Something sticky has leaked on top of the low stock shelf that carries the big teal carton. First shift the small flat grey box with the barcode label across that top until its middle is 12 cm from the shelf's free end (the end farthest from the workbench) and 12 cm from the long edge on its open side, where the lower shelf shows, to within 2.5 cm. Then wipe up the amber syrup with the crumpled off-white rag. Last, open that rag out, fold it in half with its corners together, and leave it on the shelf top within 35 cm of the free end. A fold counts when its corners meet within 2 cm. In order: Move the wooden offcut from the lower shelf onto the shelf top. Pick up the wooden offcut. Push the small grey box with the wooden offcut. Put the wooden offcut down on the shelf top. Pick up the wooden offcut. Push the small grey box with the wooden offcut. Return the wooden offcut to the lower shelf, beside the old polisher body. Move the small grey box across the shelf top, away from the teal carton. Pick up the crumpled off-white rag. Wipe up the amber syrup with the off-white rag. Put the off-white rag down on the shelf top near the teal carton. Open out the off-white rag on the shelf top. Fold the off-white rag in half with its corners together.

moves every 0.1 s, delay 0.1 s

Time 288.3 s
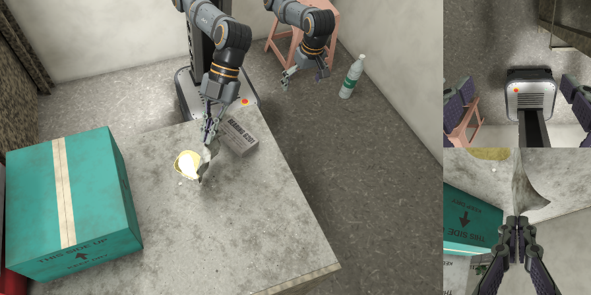C557 R494657359476580445591500459001e478630464 L566690433500600500406500467106e550660508

hold
R498503503500501500500
R496506503
R493510504
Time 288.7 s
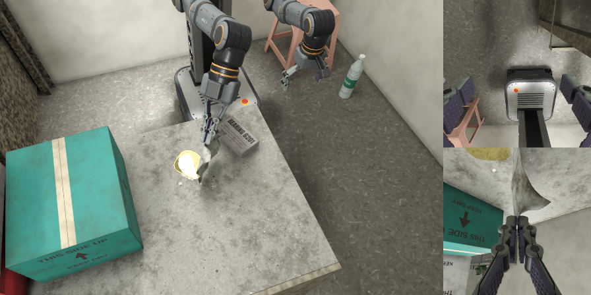C557 R494658359475580445591500458001e478630464 L566690433500600500406500467106e550660508

R491511504
R489511506
R488510507
R488508508
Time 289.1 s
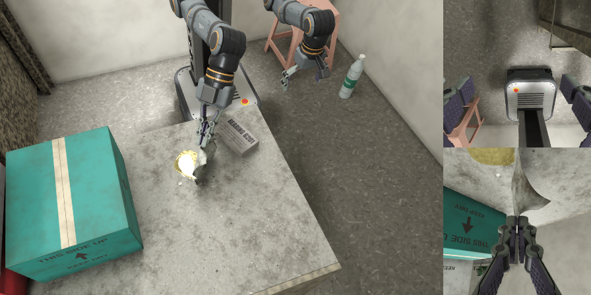C557 R491662360475580445591500458001e476635465 L566690433500600500406500467106e550660508

R488508507
R488508507
R488508507
R489507507
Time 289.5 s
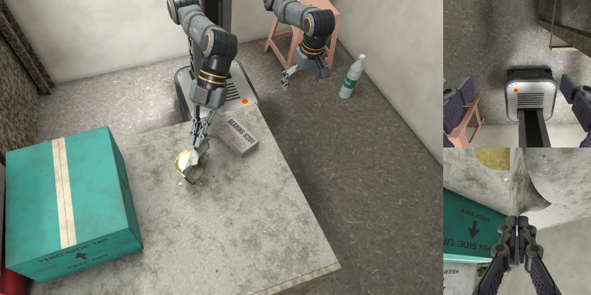C557 R487665362475580445591500458001e474642467 L566690433500600500406500467106e550660508

R490506507
R491505507
R491506507
R491505506
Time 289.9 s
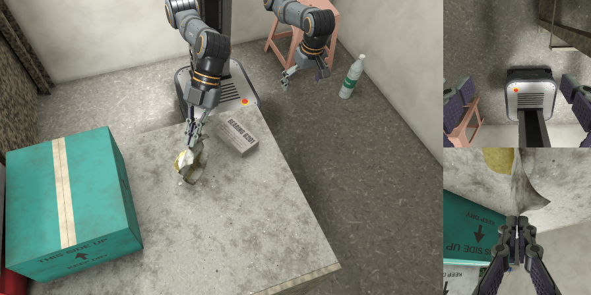C557 R483668364475580445591500458001e472647468 L566690433500600500406500467106e550660508

R491505505
R491504505
R491504506
R492504506
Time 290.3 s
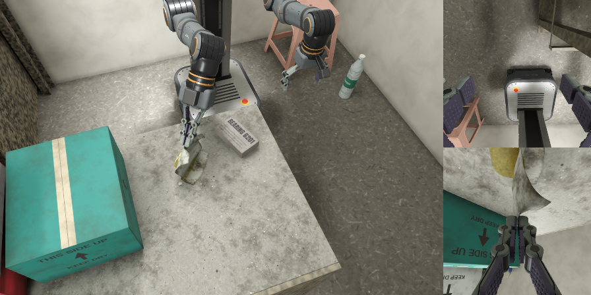C557 R480670365475580445591500458001e470651470 L566690433500600500406500467106e550660508

R492504505
R492504505
R492504505
R493504505
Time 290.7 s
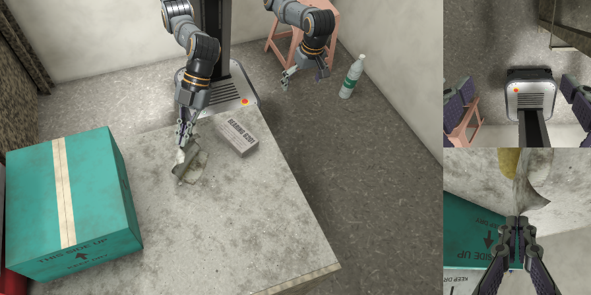C557 R477672367475580445591500458001e467654471 L566690433500600500406500467106e550660508

R493504505
R493504505
R493505505
R494504505500501500500
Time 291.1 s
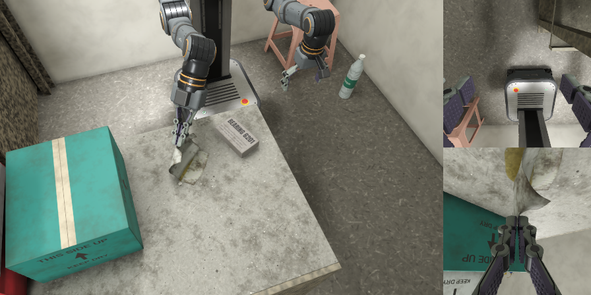C557 R474674368475580445591500458001e466657472 L566690433500600500406500467106e550660508

R494504504
R494504505
R494504505
R494503504
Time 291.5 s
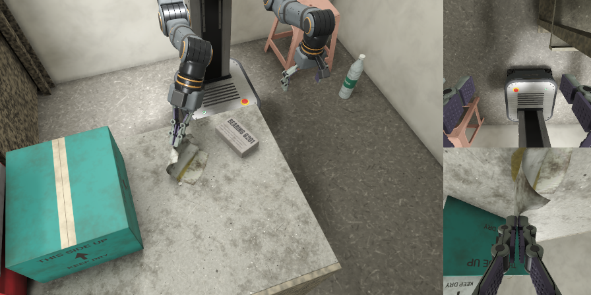C557 R472676369475580446591500458001e464659473 L566690433500600500406500467106e550660508

R495503503
R497501502
R499499502
hold
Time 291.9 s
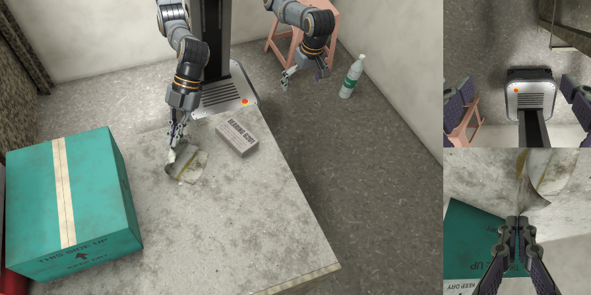C557 R471677370475580446591500458001e463660474 L566690433500600500406500467106e550660508

hold
hold
hold
hold
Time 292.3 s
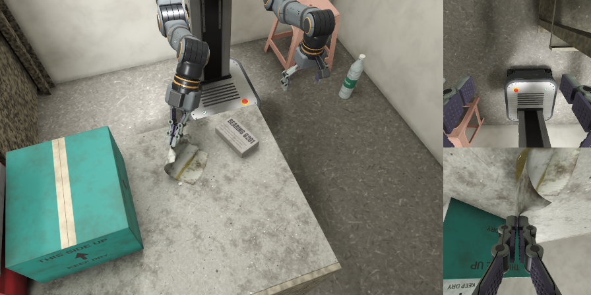C557 R470677370475580446591500458001e462660474 L566690433500600500406500467106e550660508

hold
hold
hold
hold
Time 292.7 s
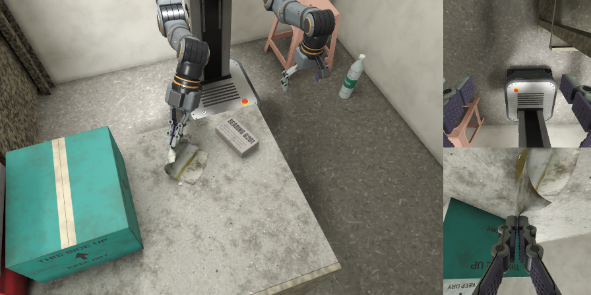C557 R470677370475580446591500458001e462660474 L566690433500600500406500467106e550660508

hold
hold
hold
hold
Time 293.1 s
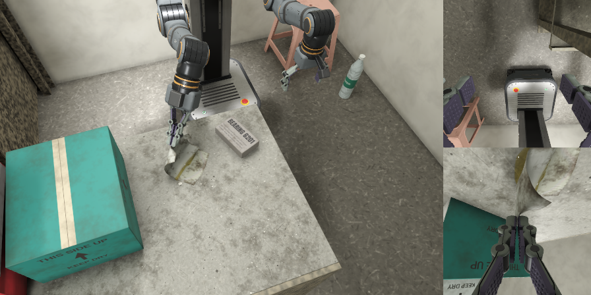C557 R470677370475580446591500458001e462660474 L566690433500600500406500467106e550660508

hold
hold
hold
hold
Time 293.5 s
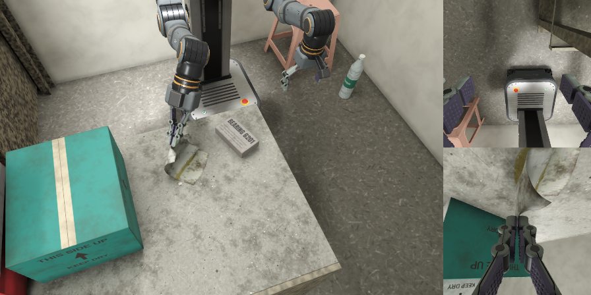C557 R471677370475580446591500458001e462660474 L566690433500600500406500467106e550660508

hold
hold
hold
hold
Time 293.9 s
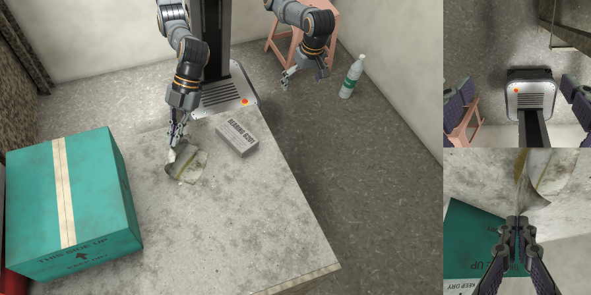C557 R471677370475580446591500458001e462660474 L566690433500600500406500467106e550660508

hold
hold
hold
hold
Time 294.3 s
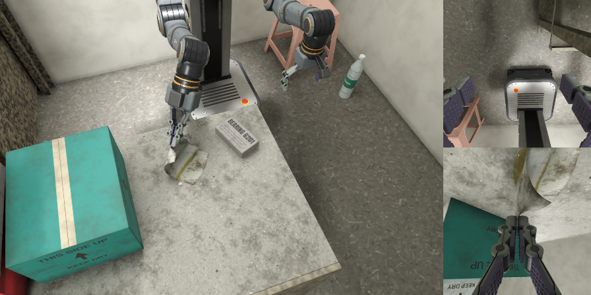C557 R471677370475580446591500458001e462660474 L566690433500600500406500467106e550660508

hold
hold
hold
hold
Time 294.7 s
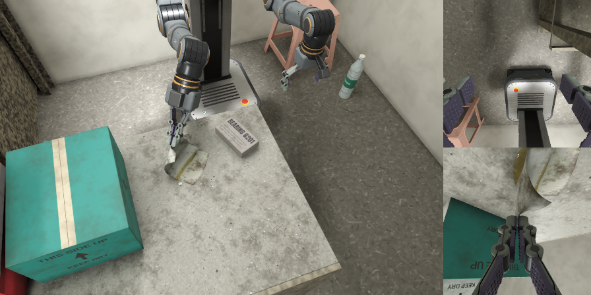C557 R470677370475580446591500458001e462660474 L566690433500600500406500467106e550660508

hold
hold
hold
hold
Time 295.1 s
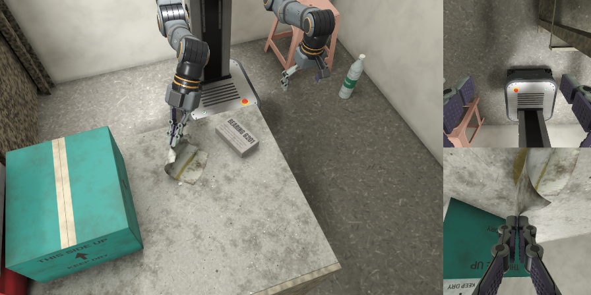C557 R470677370475580446591500458001e462660474 L566690433500600500406500467106e550660508

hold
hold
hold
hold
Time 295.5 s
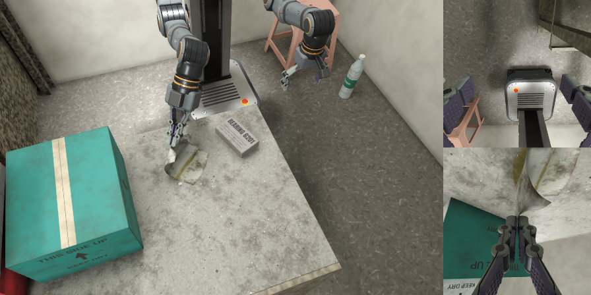C557 R470677370475580446591500458001e462660474 L566690433500600500406500467106e550660508

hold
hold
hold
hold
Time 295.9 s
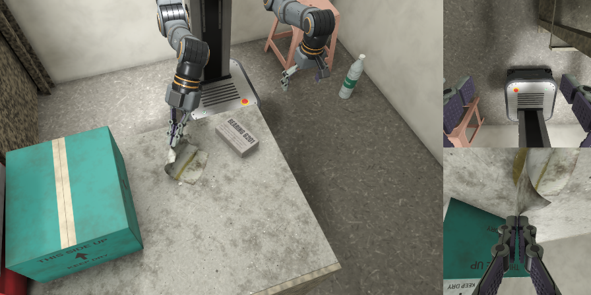C557 R470677370475580446591500458001e462660474 L566690433500600500406500467106e550660508

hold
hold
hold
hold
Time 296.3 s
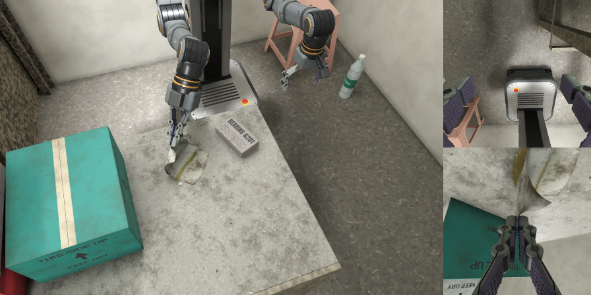C557 R471677370475580446591500458001e462660474 L566690433500600500406500467106e550660508

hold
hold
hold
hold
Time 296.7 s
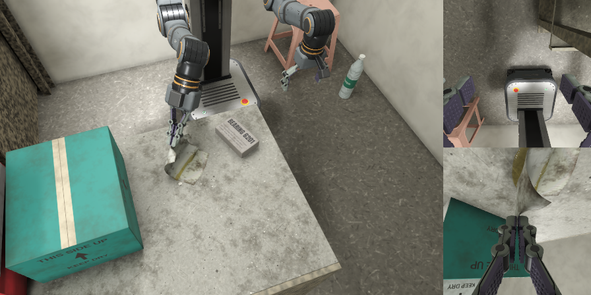C557 R470677370475580446591500458001e462660474 L566690433500600500406500467106e550660508

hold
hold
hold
R498501502
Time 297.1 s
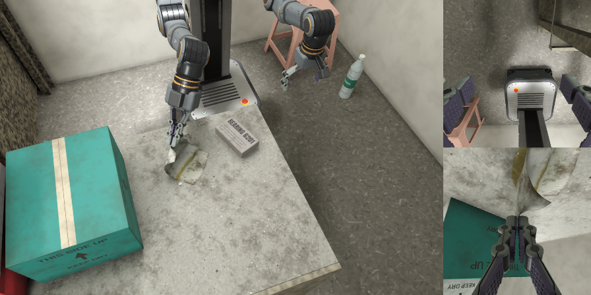C557 R471677370475580446591500458001e462660474 L566690433500600500406500467106e550660508

R496503502500499500500
R495505502
R495504502
R495505502500499500500
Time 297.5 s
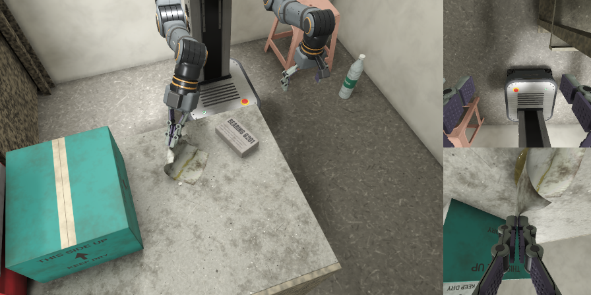C557 R469678370475580445591500458001e461661474 L566690433500600500406500467106e550660508

R495504502
R494505502499498501500
R494504502
R494505502
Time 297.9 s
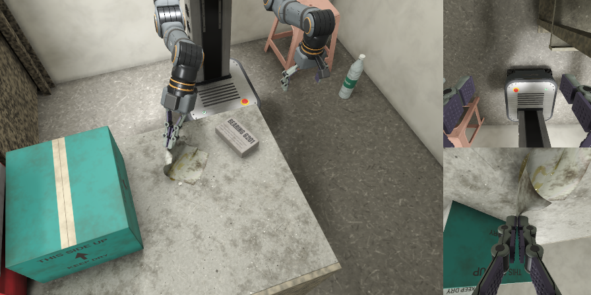C557 R467681370476580445592500460001e460663475 L566690433500600500406500467106e550660508

R495504502500499500500
R495504502
R495504502500499500500
R495505502500499500500
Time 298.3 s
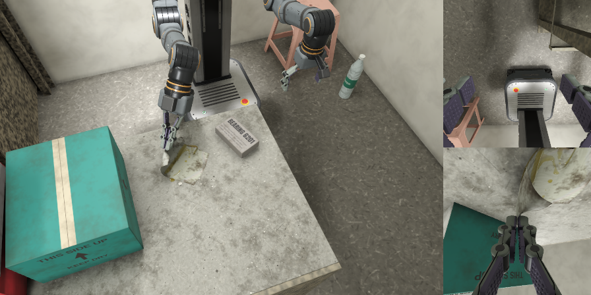C557 R465683371476580444592500461001e458664476 L566690433500600500406500467106e550660508

R495505502
hold
hold
hold
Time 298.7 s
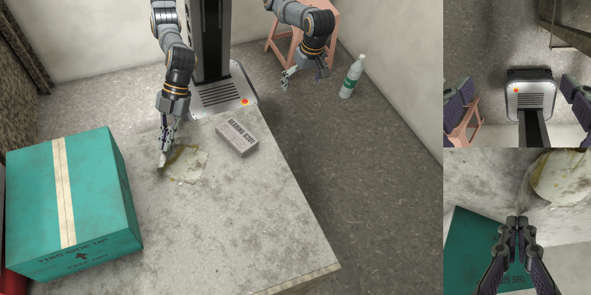C557 R464685371477580444593500462001e456665477 L566690433500600500406500467106e550660508

hold
hold
hold
hold
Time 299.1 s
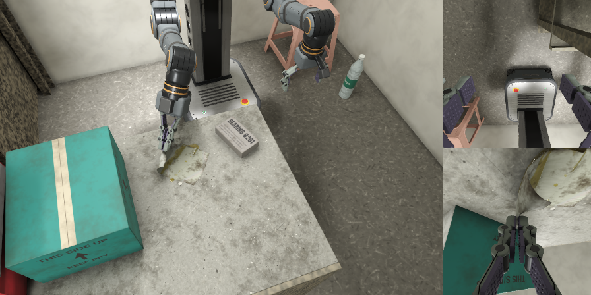C557 R464684371477580444593500462001e456665477 L566690433500600500406500467106e550660508

hold
hold
hold
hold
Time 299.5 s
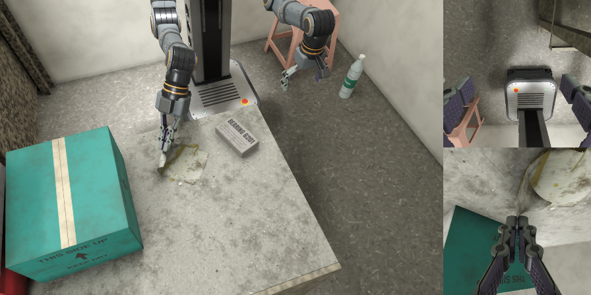C557 R464684371477580444593500462001e456665477 L566690433500600500406500467106e550660508

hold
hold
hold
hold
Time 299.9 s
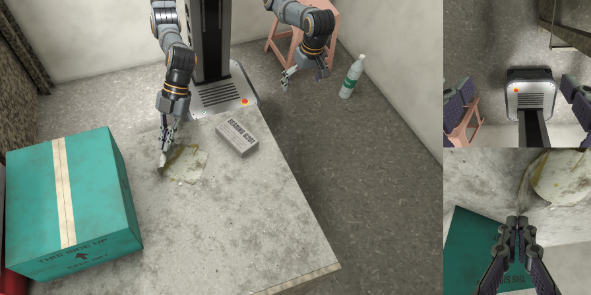C557 R464684371477580444593500462001e456665477 L566690433500600500406500467106e550660508

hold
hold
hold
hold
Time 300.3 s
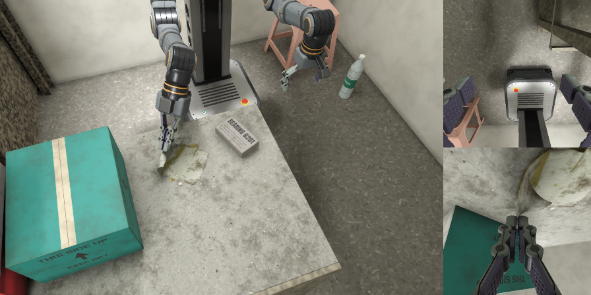C557 R464684371477580444593500462001e456665477 L566690433500600500406500467106e550660508

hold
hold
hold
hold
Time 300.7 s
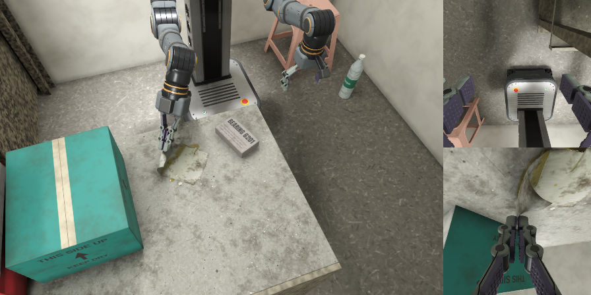C557 R464684371477580444593500462001e456665477 L566690433500600500406500467106e550660508

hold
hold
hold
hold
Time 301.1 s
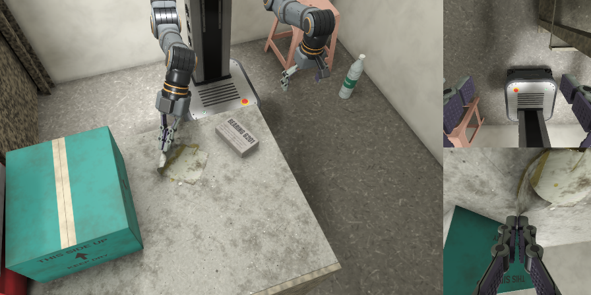C557 R464684371477580444593500462001e456665477 L566690433500600500406500467106e550660508

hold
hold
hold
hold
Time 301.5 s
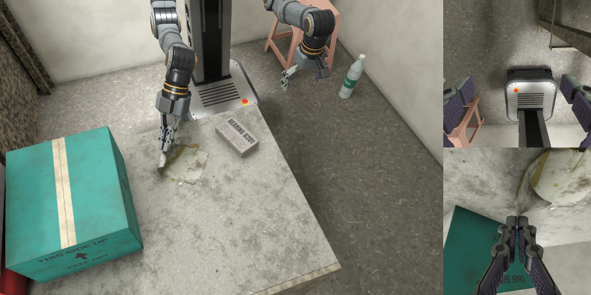C557 R464684371477580444593500462001e456665477 L566690433500600500406500467106e550660508

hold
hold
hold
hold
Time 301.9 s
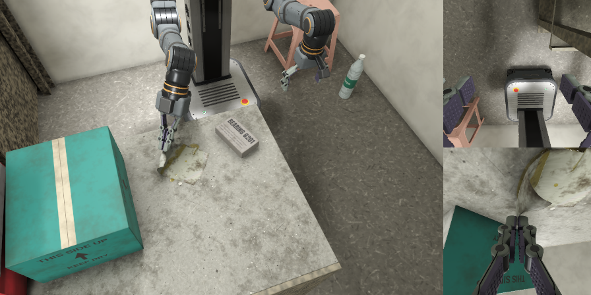C557 R464684371477580444593500462001e456665477 L566690433500600500406500467106e550660508

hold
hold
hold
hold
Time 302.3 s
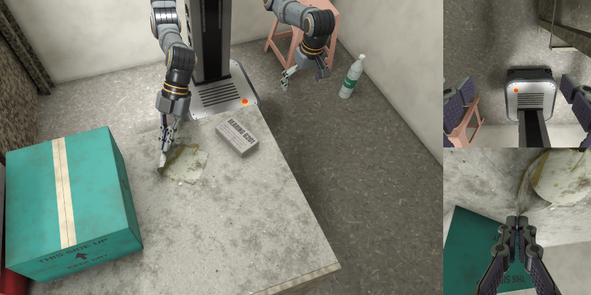C557 R464684371477580444593500462001e456665477 L566690433500600500406500467106e550660508

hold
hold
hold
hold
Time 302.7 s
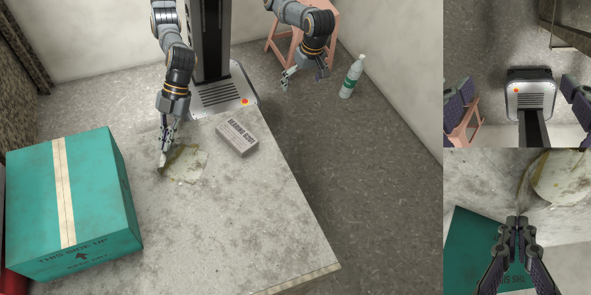C557 R464684371477580444593500462001e456665477 L566690433500600500406500467106e550660508

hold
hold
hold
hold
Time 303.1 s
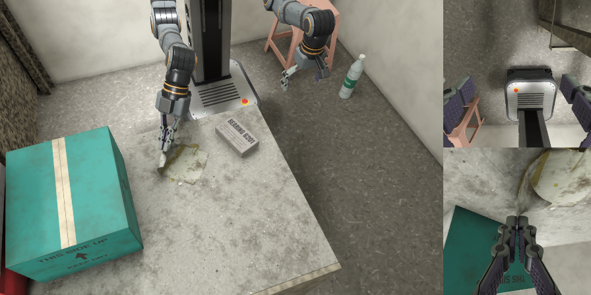C557 R464684371477580444593500462001e456665477 L566690433500600500406500467106e550660508

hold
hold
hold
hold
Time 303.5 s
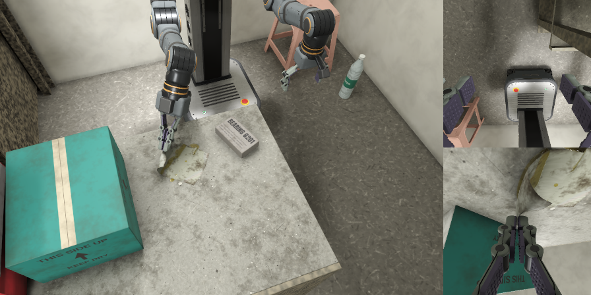C557 R464684371477580444593500462001e456665477 L566690433500600500406500467106e550660508

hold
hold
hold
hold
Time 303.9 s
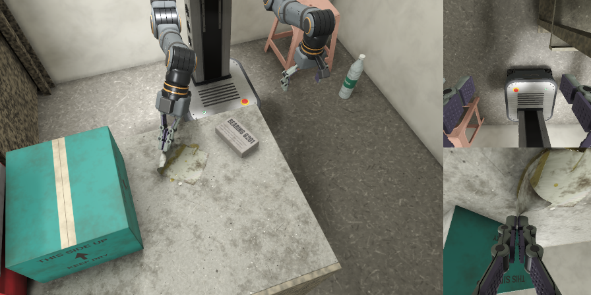C557 R464684371477580444593500462001e456665477 L566690433500600500406500467106e550660508

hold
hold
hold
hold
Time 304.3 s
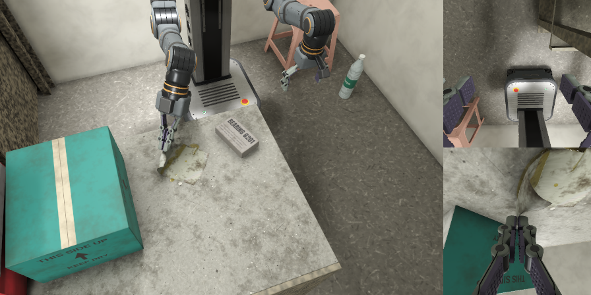C557 R464684371477580444593500462001e456665477 L566690433500600500406500467106e550660508

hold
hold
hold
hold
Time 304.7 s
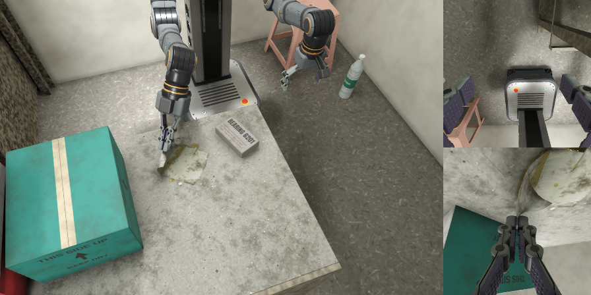C557 R464684371477580444593500462001e456665477 L566690433500600500406500467106e550660508

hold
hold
R499499502
R498500502
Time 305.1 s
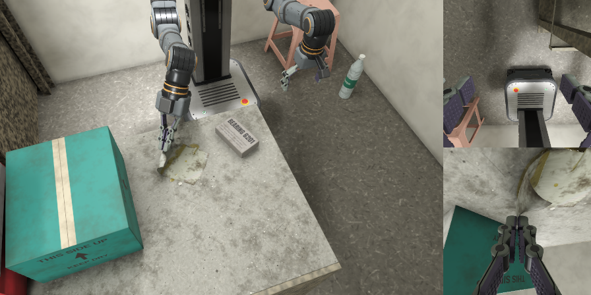C557 R464684371477580444593500462001e456665477 L566690433500600500406500467106e550660508

R497501503500499500500
R496501503
R496502503
R496502503
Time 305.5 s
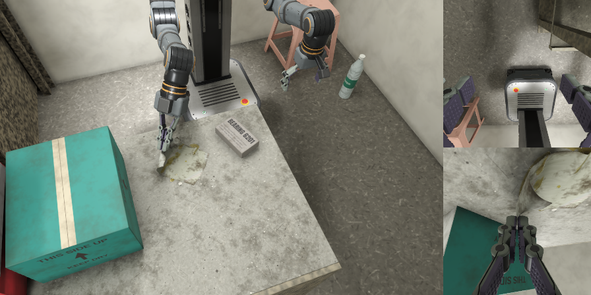C557 R463685371478580444593500463001e455666478 L566690433500600500406500467106e550660508

R496502503
R496501503
R496501503
R496502503
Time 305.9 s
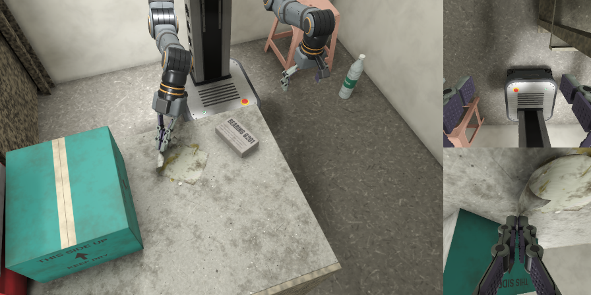C557 R461686372478580444593500463001e453667478 L566690433500600500406500467106e550660508

R497502503
R497502503500499500500
R498502503
R497502503
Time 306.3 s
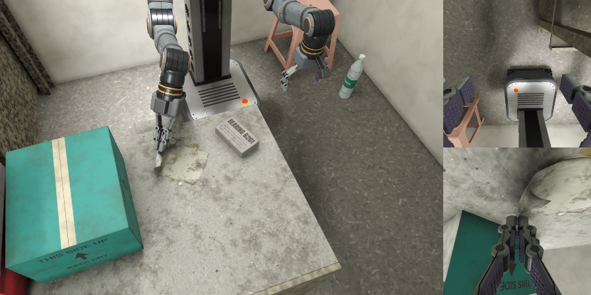C557 R460687373478580444593500463001e452668479 L566690433500600500406500467106e550660508

R497502502
R497502502
R497502502
R497502503
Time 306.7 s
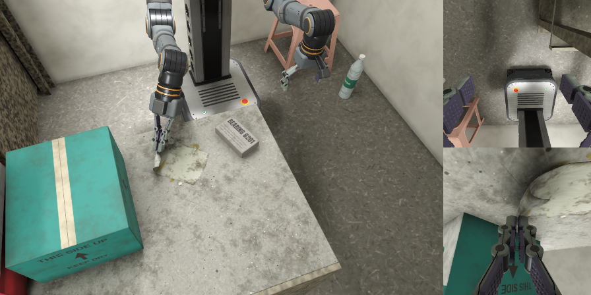C557 R459689373478580444593500464001e451668480 L566690433500600500406500467106e550660508

R498501502
R499501502
hold
R500499502
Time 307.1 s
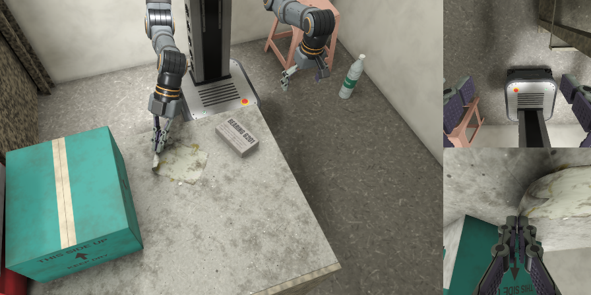C557 R458690373478580444593500464001e450669480 L566690433500600500406500467106e550660508

hold
hold
hold
hold
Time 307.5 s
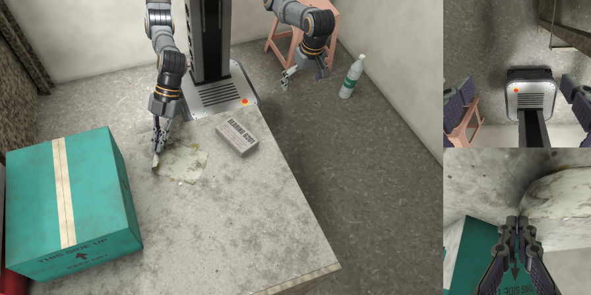C557 R458690373478580444593500464001e450669480 L566690433500600500406500467106e550660508

hold
hold
hold
R500499501
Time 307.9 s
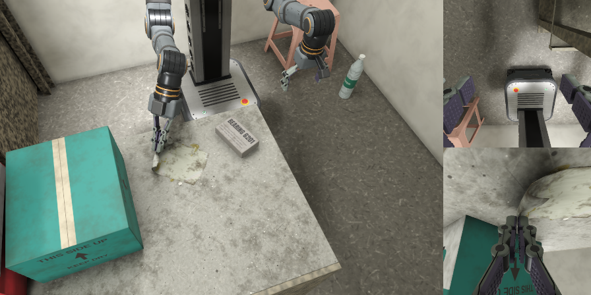C557 R458690373478580444593500464001e450669480 L566690433500600500406500467106e550660508

R499500501
R499501502
R498501502
R498501502500499500500
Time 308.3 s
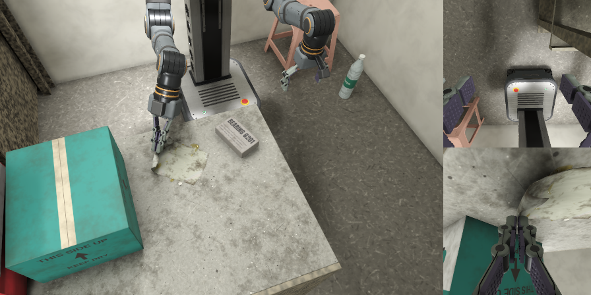C557 R457690373478580444593500464001e450669480 L566690433500600500406500467106e550660508

R498501502
R499502502
R499502502
R499502502
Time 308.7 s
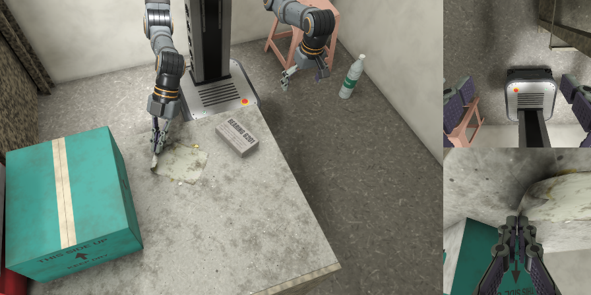C557 R457691374479580444594500465001e449670481 L566690433500600500406500467106e550660508

R498501502
R498501502
R498501502
R499502502
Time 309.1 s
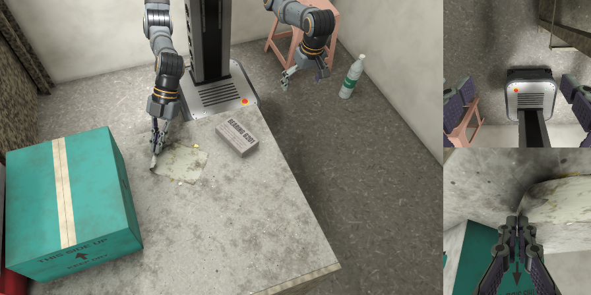C557 R456692374479580444594500465001e448670481 L566690433500600500406500467106e550660508

R499501502
R499501502
R499501502
hold
